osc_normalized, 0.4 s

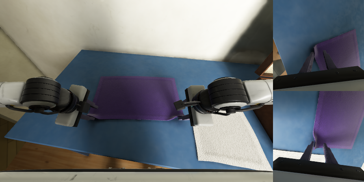R 366 -202 44, 30 0 -95, 95 0 30, 41. L 366 200 43, 30 -5 -95, 94 -18 30, 41. Base. Head 0 52. Camera 145 0 479, 62 0 -78, 0 -100 0

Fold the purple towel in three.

[0.028, 0.003, 0.240, 0.008, 0.124, -0.007, 0.31, 0.019, 0.001, 0.241, 0.064, 0.133, -0.364, 0.31, 0.000, 0.000, 0.000, 0.000, 0.000]
